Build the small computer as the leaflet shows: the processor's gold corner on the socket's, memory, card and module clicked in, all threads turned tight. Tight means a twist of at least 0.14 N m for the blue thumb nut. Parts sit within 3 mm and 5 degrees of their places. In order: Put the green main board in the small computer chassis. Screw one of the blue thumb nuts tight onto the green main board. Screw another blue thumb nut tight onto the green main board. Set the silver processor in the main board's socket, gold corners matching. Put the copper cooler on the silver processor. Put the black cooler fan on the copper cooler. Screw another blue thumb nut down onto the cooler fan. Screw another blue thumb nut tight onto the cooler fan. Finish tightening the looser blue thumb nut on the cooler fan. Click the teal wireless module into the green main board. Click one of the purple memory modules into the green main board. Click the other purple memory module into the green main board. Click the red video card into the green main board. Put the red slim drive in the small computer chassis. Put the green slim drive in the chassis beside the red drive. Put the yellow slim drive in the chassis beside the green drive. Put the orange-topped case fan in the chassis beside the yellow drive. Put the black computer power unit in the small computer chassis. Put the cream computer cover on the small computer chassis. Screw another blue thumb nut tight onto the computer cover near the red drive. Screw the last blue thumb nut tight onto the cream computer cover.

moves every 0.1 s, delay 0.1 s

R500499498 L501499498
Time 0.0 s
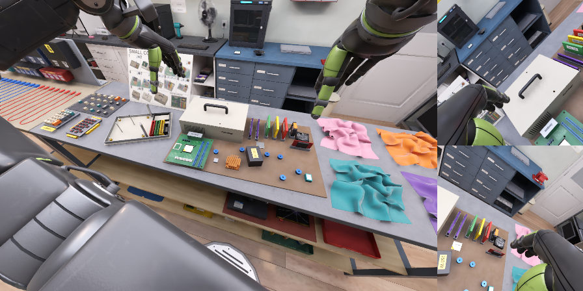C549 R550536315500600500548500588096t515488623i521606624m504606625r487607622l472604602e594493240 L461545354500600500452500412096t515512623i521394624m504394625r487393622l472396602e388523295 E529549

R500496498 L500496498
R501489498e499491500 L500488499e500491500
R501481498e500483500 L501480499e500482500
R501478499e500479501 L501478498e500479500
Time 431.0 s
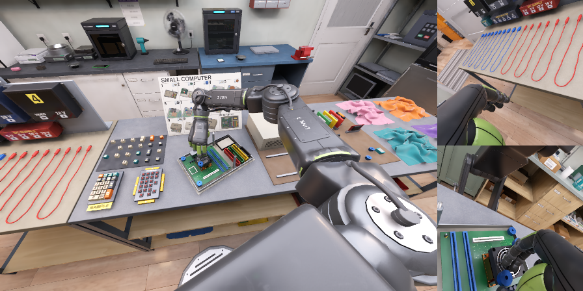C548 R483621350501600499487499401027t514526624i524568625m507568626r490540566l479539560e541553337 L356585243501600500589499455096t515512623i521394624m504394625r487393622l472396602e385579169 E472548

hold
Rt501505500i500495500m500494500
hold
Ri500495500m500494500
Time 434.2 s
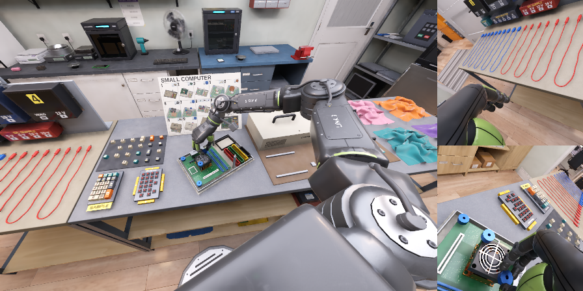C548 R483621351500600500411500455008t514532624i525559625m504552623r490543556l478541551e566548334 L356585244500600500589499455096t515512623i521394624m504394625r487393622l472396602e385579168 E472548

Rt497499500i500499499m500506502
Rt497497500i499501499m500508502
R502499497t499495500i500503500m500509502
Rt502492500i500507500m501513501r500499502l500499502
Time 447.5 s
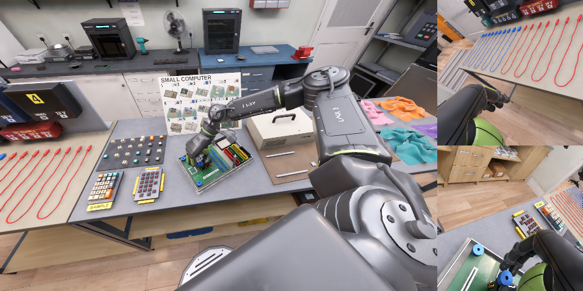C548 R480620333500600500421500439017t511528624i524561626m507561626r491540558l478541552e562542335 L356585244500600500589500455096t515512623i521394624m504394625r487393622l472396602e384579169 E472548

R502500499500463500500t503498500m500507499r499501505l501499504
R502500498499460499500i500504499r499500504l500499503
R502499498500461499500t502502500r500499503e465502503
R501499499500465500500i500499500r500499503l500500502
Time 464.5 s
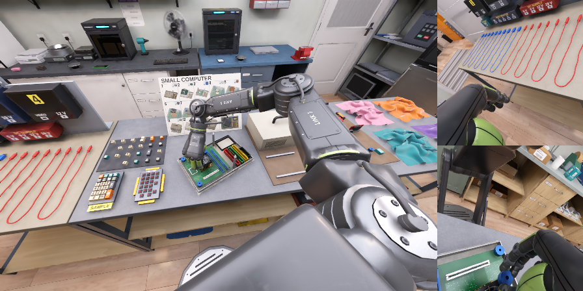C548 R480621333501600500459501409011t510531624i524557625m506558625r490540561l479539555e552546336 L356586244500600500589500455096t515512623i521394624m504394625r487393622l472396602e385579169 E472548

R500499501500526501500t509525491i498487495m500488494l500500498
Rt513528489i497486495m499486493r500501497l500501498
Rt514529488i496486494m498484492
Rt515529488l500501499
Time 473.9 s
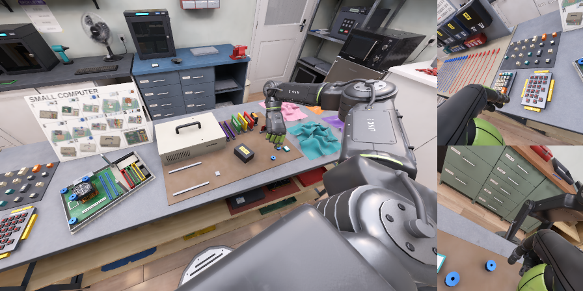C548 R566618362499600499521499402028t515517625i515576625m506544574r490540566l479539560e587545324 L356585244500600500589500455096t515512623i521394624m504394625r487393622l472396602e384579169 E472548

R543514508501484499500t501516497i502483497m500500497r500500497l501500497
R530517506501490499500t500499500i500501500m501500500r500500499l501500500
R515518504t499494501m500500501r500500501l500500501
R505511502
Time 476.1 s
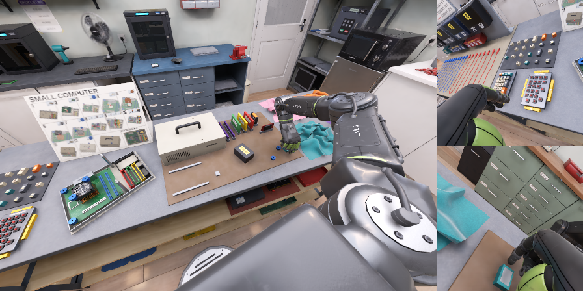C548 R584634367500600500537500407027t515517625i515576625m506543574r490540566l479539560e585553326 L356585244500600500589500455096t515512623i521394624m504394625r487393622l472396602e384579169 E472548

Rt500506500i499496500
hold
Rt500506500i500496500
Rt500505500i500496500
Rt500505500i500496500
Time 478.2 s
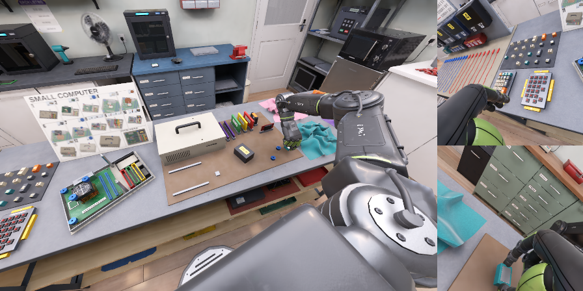C548 R584629367500600500537500407010t514530624i520568626m506543564r490541557l479541552e587550325 L356585244500600500589500455096t515512623i521394624m504394625r487393622l472396602e384579169 E472548

R469474491500499500500e501486499
R461472489e498485501
R458472488i504471488m500501500r500501499
R457473488
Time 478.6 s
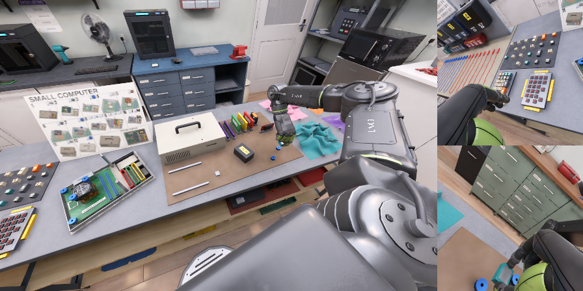C548 R568617363501600500538500407011t521530624i515567625m506544563r490542557l478542551e587544324 L356585244500600500589499455096t515512623i521394624m504394625r487393622l472396602e384578169 E472548

R456475488500499500500t500529488r500502499
R455477488
R458480489
R466484492t498529488
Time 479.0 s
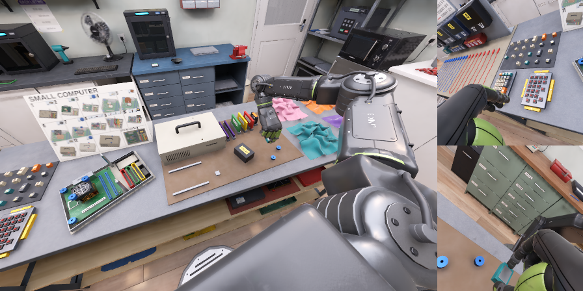C548 R548607358501600501538500408011t521530624i515567625m506545563r490543556l478542551e581540327 L356584244500600500589500455096t515512623i521394624m504394625r487393622l472396602e384578169 E472548

R476489494
R488494496499499501500
hold
hold
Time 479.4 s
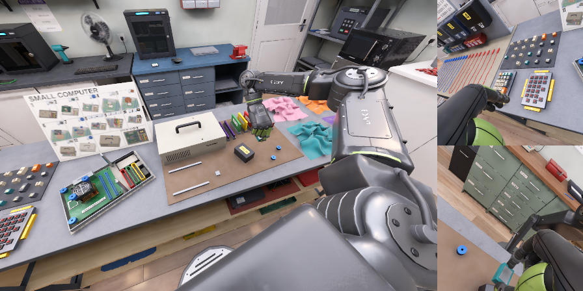C548 R541604357501600500539499408012t519530624i515568625m506545563r490543556l478542551e578539329 L356585244500600500589500455096t515512623i521394624m504394625r487393622l472396602e384578169 E472548

hold
Rt498529488i505470488
hold
hold
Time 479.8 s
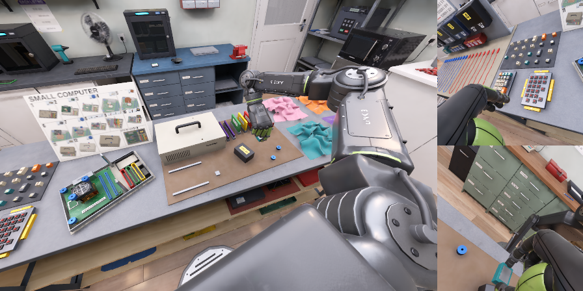C548 R541604357500600500539499408011t513530624i524567626m506545563r490543556l478542551e578539329 L356585244500600500589500455096t515512623i521394624m504394625r487393622l472396602e384578169 E472548

Rt506528489i496470487
Rt512527490
Rt515527490i495470487
hold
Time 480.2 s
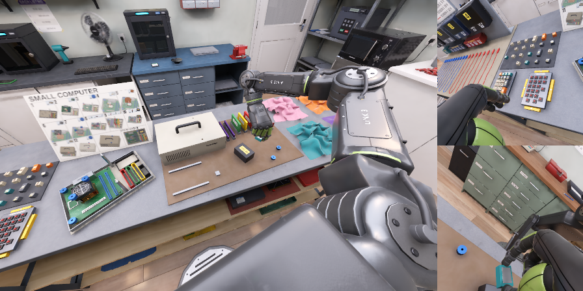C548 R541604357500600500539499408011t511530624i521567626m506545563r490543556l478542551e578539329 L356585244500600500589500455096t515512623i521394624m504394625r487393622l472396602e384578169 E472548

R501500499t513530488i499470487
Rt507531488i503471488 B501503502
R501499499 B503513508
Rt500531488 B506526517
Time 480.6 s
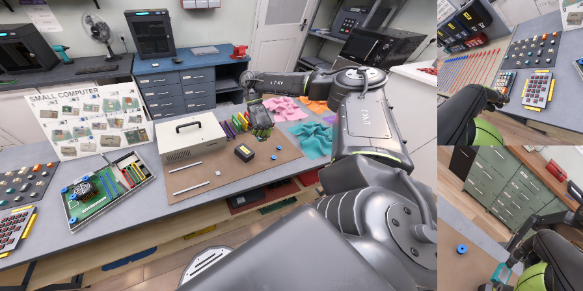C548 R541605356500600499539500408012t522529624i519567626m506545563r490543556l478542551e576539328 L356584243500600500589500455096t515512623i521394624m504394625r487393622l472396602e382578168 E472548

B509538525
B511547530
B511552532
B511552533
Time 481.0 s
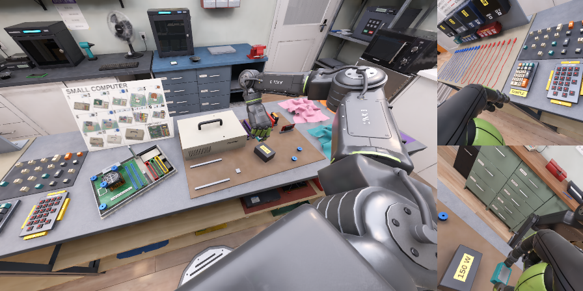C548 R541604356500600500539499408012t520529624i520567626m506545563r490543556l478542551e578539328 L355585243501600500589499455096t515512623i521394624m504394625r487393622l472396602e384579168 E472548

B510546530
B508537524
B506526517
B503513508
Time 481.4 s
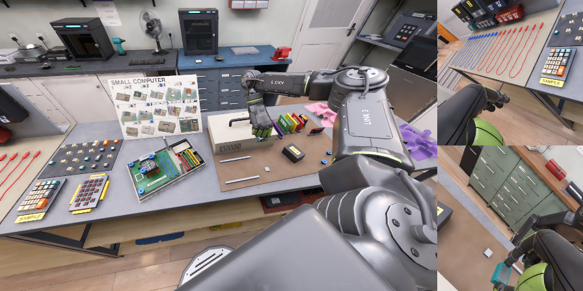C548 R543604357501600500539499408012t520529624i520567626m506545563r490543556l478542551e581539329 L357585244501600500589499455096t515512623i521394624m504394625r487393622l472396602e386578170 E472548

B503507505
B507514510
B513528520
B517540527
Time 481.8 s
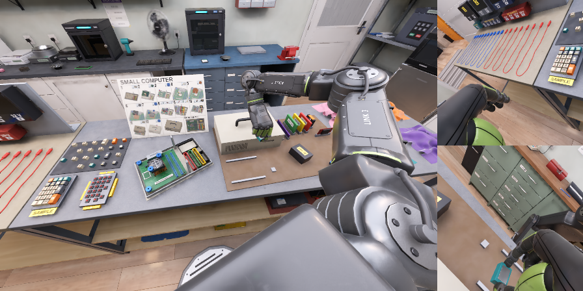C548 R540605357499600499539500408012t520529624i520567626m506545563r490543556l478542551e574539328 L355583244499600500589501455096t515512623i521394624m504394625r487393622l472396602e380578168 E472548

B520548532
B521550534
B520549533
B518542529
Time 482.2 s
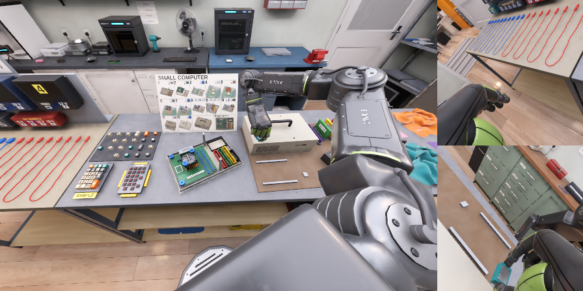C548 R542604357501600500539499408012t520529624i520567626m506545563r490543556l478542551e580539329 L356585244501600500589499455096t515512623i521394624m504394625r487393622l472396602e386578169 E472548

B514532522
B508519513
hold
hold
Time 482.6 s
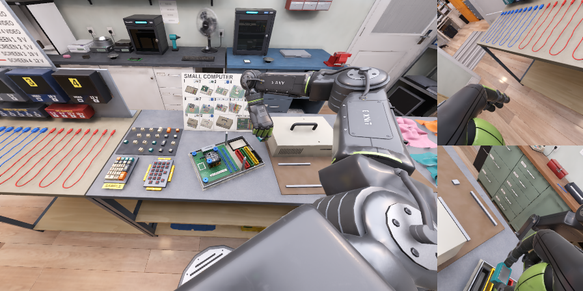C548 R543604357501600500539499408012t520529624i520567626m506545563r490543556l478542551e581539329 L358585244501600500589499455096t515512623i521394624m504394625r487393622l472396602e386578169 E472548

hold
hold
hold
hold
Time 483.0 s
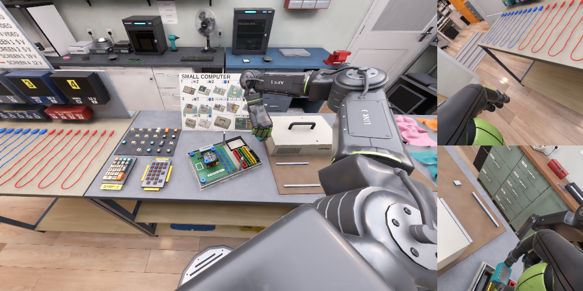C548 R541604357500600500539499408012t520529624i520567626m506545563r490543556l478542551e577539329 L356584244500600500589500455096t515512623i521394624m504394625r487393622l472396602e383578169 E472548

hold
hold
hold
hold
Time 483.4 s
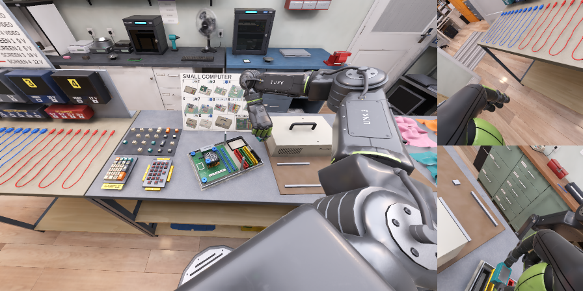C548 R542604357500600500539499408012t520529624i520567626m506545563r490543556l478542551e578539329 L356585244500600500589500455096t515512623i521394624m504394625r487393622l472396602e384578169 E472548

R484499496
R465499492
R454499490
R450499489500499500500
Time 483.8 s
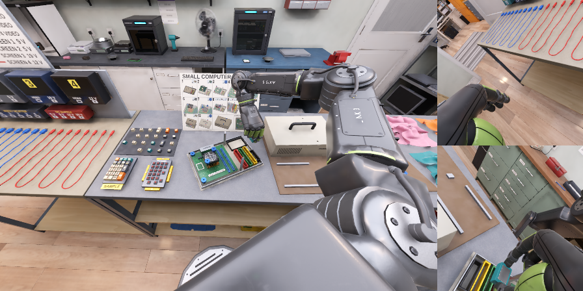C548 R529604354501600500539499408012t520529624i520567626m506545563r490543556l478542551e570539332 L356585244500600500589500455096t515512623i521394624m504394625r487393622l472396602e384578169 E472548

R449499487
R450499486e462497508
R450499485
R450499484
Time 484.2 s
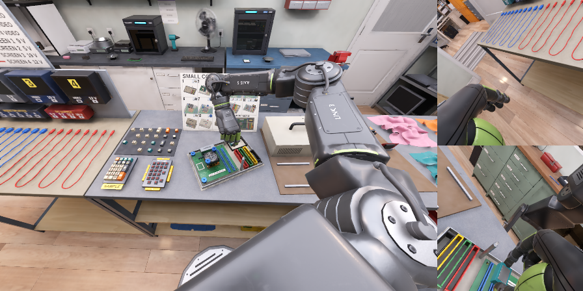C548 R506604348501600500540499408012t520529624i520567626m506545563r490543556l478542551e553538336 L356584244500600500589500455096t515512623i521394624m504394625r487393622l472396602e384578169 E472548

R450500483
R451502483500499501500
R457512484
R465524487
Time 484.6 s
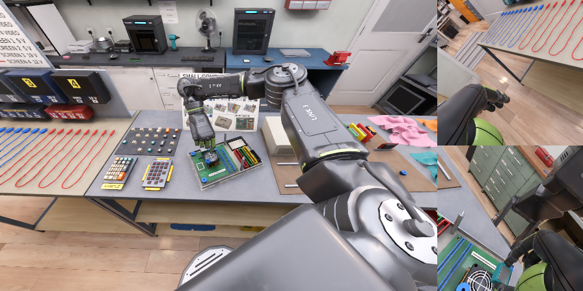C548 R484607341501600499541499409012t520529624i520567626m506545563r490543556l478542551e536541336 L356585244500600500589500455096t515512623i521394624m504394625r487393622l472396602e385578169 E472548

R481537492
R495545497t501530488i500470487
R502539500
R503526500
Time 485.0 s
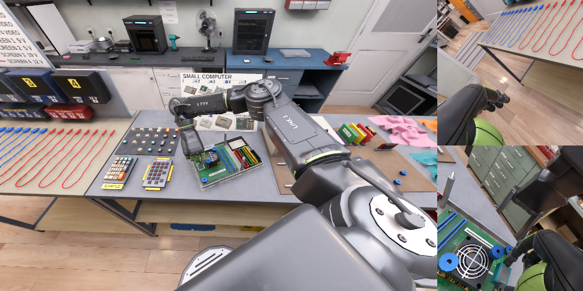C548 R479624339501600499541499409012t517529624i524567626m506545563r490543556l478542551e529551335 L356584244500600500589500455096t515512623i521394624m504394625r487393622l472396602e385578169 E472548

R502512499t505530488i496469486
R501503500t509530488
hold
hold
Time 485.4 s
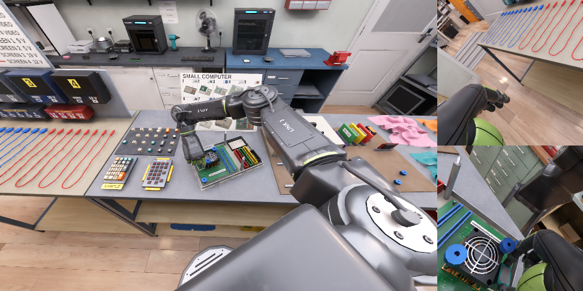C548 R479628339500600500541499409012t518529624i519567626m506545563r490543556l478542551e528553335 L356585244500600500589500455096t515512623i521394624m504394625r487393622l472396602e385578169 E472548

Ri501470487
hold
hold
R502498500
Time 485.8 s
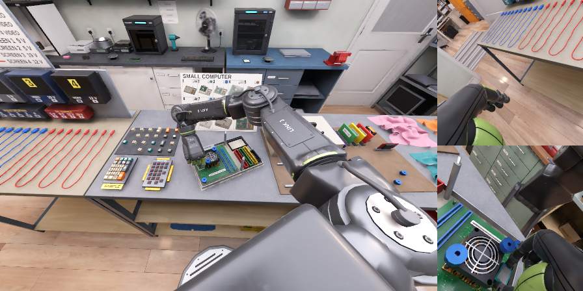C548 R479628339500600500541500409012t522529624i517567625m506545563r490543556l478542551e528553335 L356585244500600500589500455096t515512623i521394624m504394625r487393622l472396602e384578169 E472548

Rt500530488i503471488
hold
hold
R501501499500497501500
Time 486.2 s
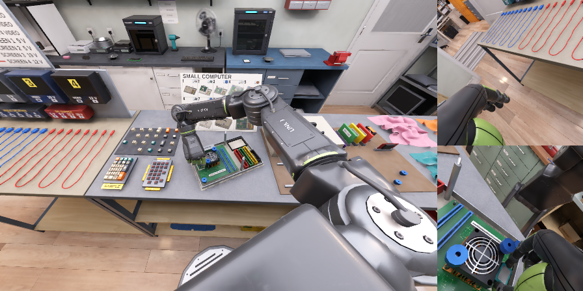C548 R479627340500600500541500409012t521529624i518567625m506545563r490543556l478542551e528553335 L356585244500600500589500455096t515512623i521394624m504394625r487393622l472396602e384578169 E472548

R500502499499494503500
R499502498499493503500
R499502499499494503500t499530488
R500502499499494503500
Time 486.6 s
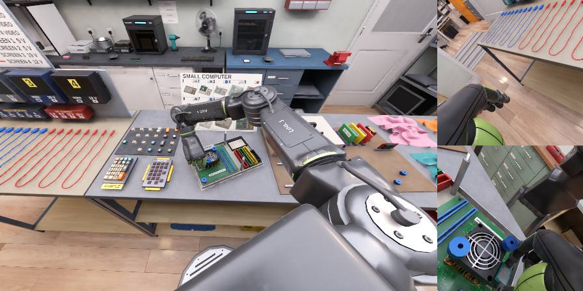C548 R478629339496600498549500413012t521529624i518567625m506545563r490543556l478542551e528554335 L356585244500600500589500455096t515512623i521394624m504394625r487393622l472396602e384578169 E472548

R500501499499495502500
hold
hold
hold
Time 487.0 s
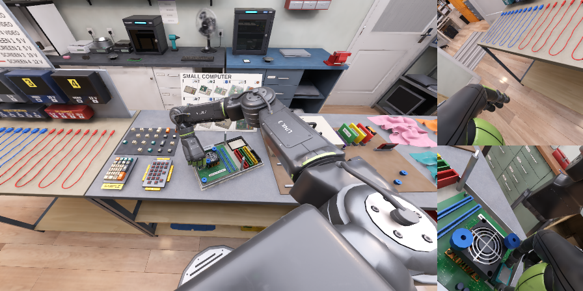C548 R478629339495600497553500415012t519529624i518567625m506545563r490543556l478542551e527554335 L356585244500600500589500455096t515512623i521394624m504394625r487393622l472396602e385578169 E472548

R502499500500502500500
R502499501500503500500
R501499501500503500500
R501499500500503500500
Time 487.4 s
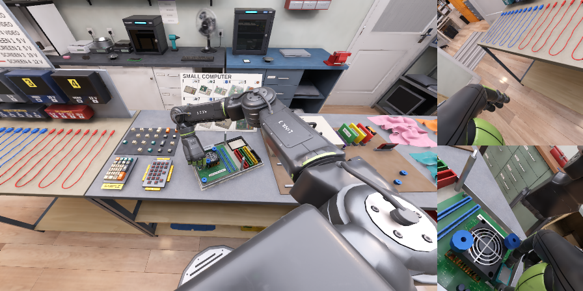C548 R478629339495600497550500414012t519529624i518567625m506545563r490543556l478542551e527554335 L356584244500600500589500455096t515512623i521394624m504394625r487393622l472396602e384578169 E472548

R501500499500503500500
R502500500499503501500
R502499500499502501500
R502499500500502500500
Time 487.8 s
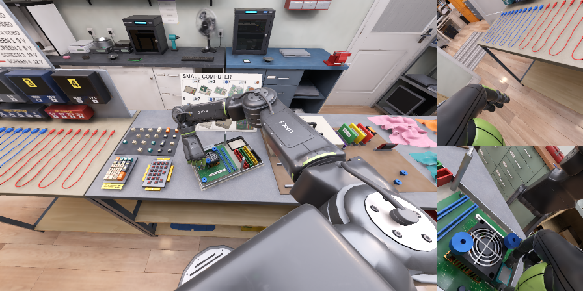C548 R478629339494600496547499412012t519529624i518567625m506545563r490543556l478542551e528555335 L356585244500600500589500455096t515512623i521394624m504394625r487393622l472396602e385578169 E472548

R501499499
hold
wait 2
R501500500499501500500
R501501500499503500500
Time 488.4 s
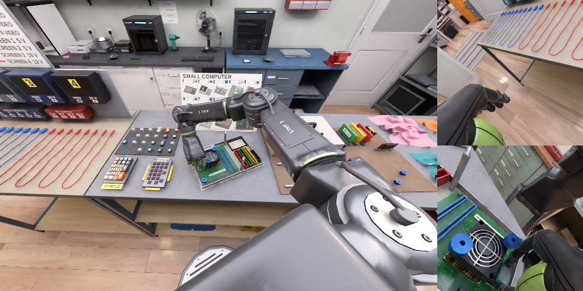C548 R478629339494600496545499411012t519529624i518567625m506545563r490543556l478542551e528555335 L356585244500600500589500455096t515512623i521394624m504394625r487393622l472396602e385578169 E472548

R501503499
R502504499500501500500e495500500
hold
R501500500500500500500
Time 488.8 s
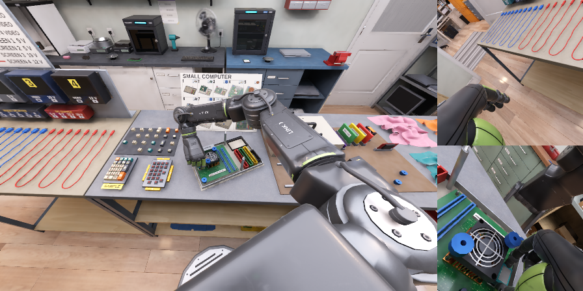C548 R478631339495600496543498410012t518529624i518567625m506545563r490543556l478542551e528555335 L356585244500600500589500455096t515512623i521394624m504394625r487393622l472396602e385578169 E472548

hold
hold
R501503500
R501505500
R502507500
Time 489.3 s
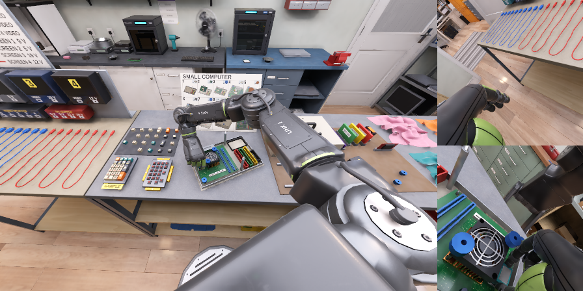C548 R478631340495600495543498410012t518529624i518567625m506545563r490543556l478542551e527556335 L356585244500600500589500455096t515512623i521394624m504394625r487393622l472396602e384578169 E472548

R502509500500501500500
R502510500
R501511500t500530488
hold
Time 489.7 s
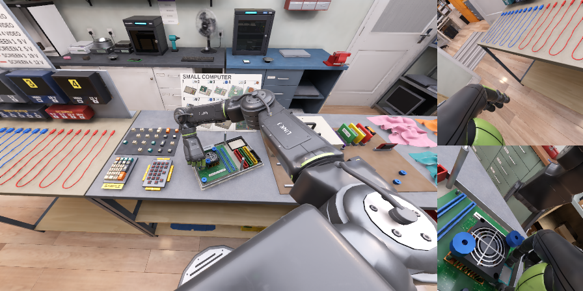C548 R477632340495600496542498409012t518529624i518567625m506545563r490543556l478542551e527556335 L356585244500600500589500455096t515512623i521394624m504394625r487393622l472396602e384578170 E472548

hold
R501511499
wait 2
R501508500
R502505500
R502502500
R501499500
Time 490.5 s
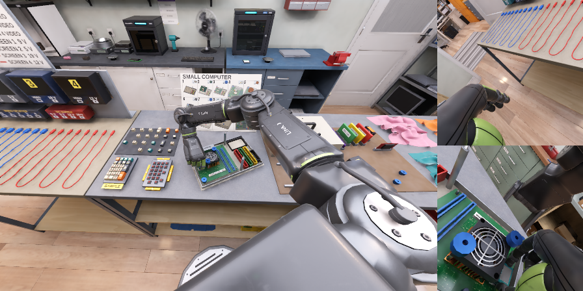C548 R478632340495600495542498409012t517529624i518568625m506545563r490543556l478542551e527556335 L356585244500600500589500455096t515512623i521394624m504394625r487393622l472396602e384578169 E472548

R501498499
R501498499
hold
hold
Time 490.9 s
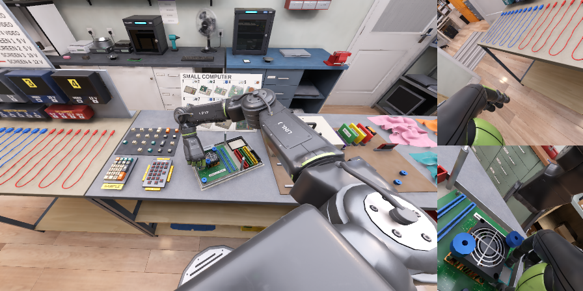C548 R478631339495600495542498409012t517529624i518568625m506545563r490543556l478542551e528556335 L356585244501600500589500455096t515512623i521394624m504394625r487393622l472396602e384578169 E472548

R501498500
hold
hold
R501499499
R501501499
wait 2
Rt501523492i501477492
Rt500508498i500492498
Rt500499500i500501500
Rt500497500i501503500
Rt500495500i501504500
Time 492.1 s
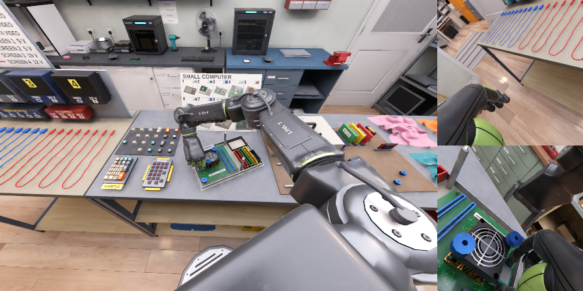C548 R478632340495600496542498409014t518528624i518570626m506545563r490543556l478542551e528556335 L356585244500600500589500455096t515512623i521394624m504394625r487393622l472396602e384578169 E472548

Rt499491500i499507500m500499505r500498504l500499501
Rt498493500i497504500m500500506r500499503l501498505
Rt498496500i497500500m500500506r500498507l500499504
Rm500500506r500499504l500499503
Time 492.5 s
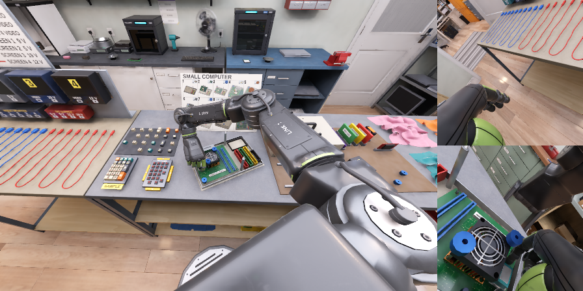C548 R478632339495600495542498409025t516520624i517575626m506545568r490542559l479540554e528556335 L356585244500600500589500455096t515512623i521394624m504394625r487393622l472396602e385578169 E472548

R502499499i499499500m500499505r500500504l500500502
R502497499r500500502
R502486499r500500502l500500502
R502473499m500500501r500500502
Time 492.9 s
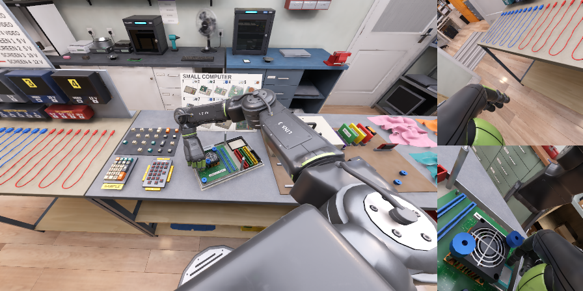C548 R478631339495600495542498409024t516519624i515574626m506544573r490541564l478540557e529554335 L356585244500600500589500455096t515512623i521394624m504394625r487393622l472396602e385578169 E472548

R501462499r500500502l500500502
R503456500r500499501
R511456503501497499500
R521463507502493499500
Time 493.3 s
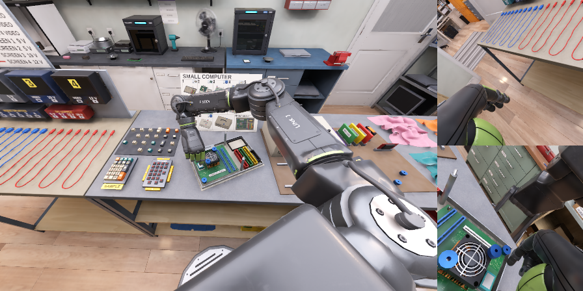C548 R479614340495600496543499410024t516519624i515574626m506544574r490541566l478540559e533545336 L356585244501600500589500455096t515512623i521394624m504394625r487393622l472396602e385578169 E472548

R532477512502490499500l501499501
R541491516503488499500
R545498517504486498500
R546499517504485498500e526491499
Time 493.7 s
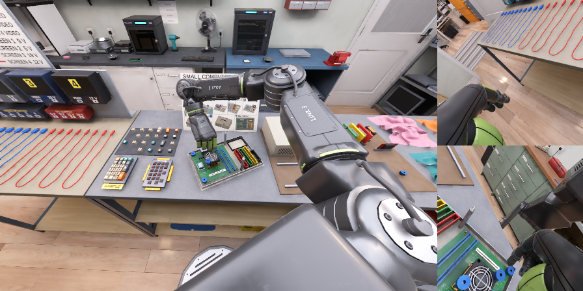C548 R493606346497600500557502418024t516519624i515574626m506544574r490540566l479539560e545540336 L356585244501600500589499455096t515512623i521394624m504394625r487393622l472396602e385578169 E472548

R545499517503486498500
R545499516503486497500
R544499516504486497500
R541499515504487498500
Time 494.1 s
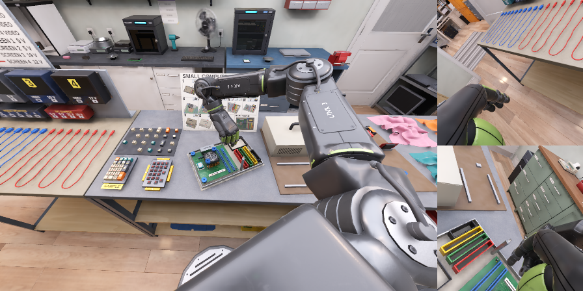C548 R513606353499600505574504433024t516519624i515574626m506544574r490540566l479539560e558537335 L356584244501600500589500455096t515512623i521394624m504394625r487393622l472396602e384578169 E472548

R533499512502490498500
R523499509502493498500
R511500504
hold
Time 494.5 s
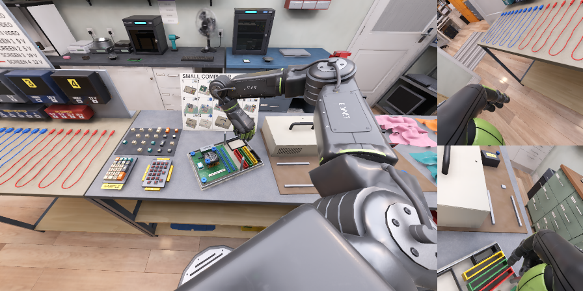C548 R525605358500600508583504444024t516519624i515574626m506544574r490540566l479539560e564536333 L356584244500600500589500455096t515512623i521394624m504394625r487393622l472396602e384578169 E472548

R501499499
R501499499500500500500
B500499499
B496492493
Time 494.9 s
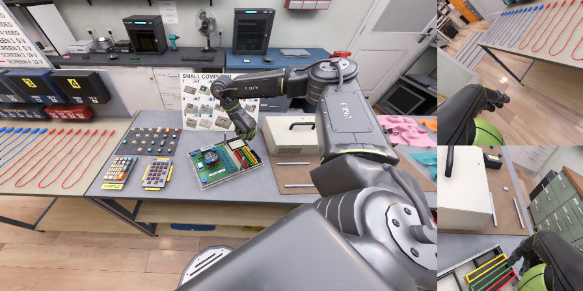C548 R526605358501600508583504444024t516519624i515574626m506544574r490540566l479539560e565536333 L356584244500600500589500455096t515512623i521394624m504394625r487393622l472396602e384578169 E472548

B489479481
B482465469
R509500500500500501500 B478457462
R508500500 B477455460
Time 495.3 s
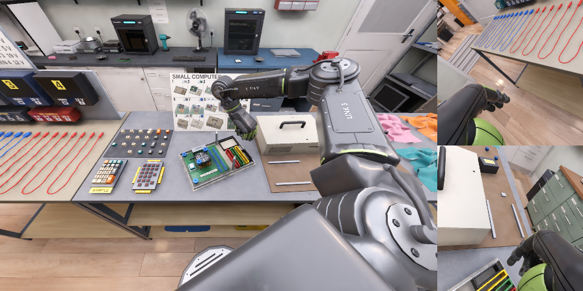C548 R528605359501600508583504444024t516519624i515574626m506544574r490540566l479539560e573536332 L358585244501600500589499455096t515512623i521394624m504394625r487393622l472396602e389578171 E472548

B479458463
B483467471
B490481483
hold
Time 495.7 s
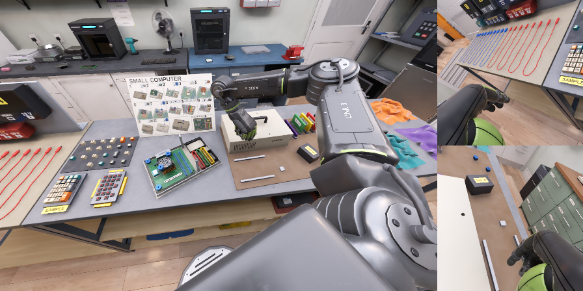C548 R524606358500600508583505444024t516519624i515574626m506544574r490540566l479539560e562536333 L355583243500600500589500455096t515512623i521394624m504394625r487393622l472396602e382578168 E472548

hold
hold
hold
hold
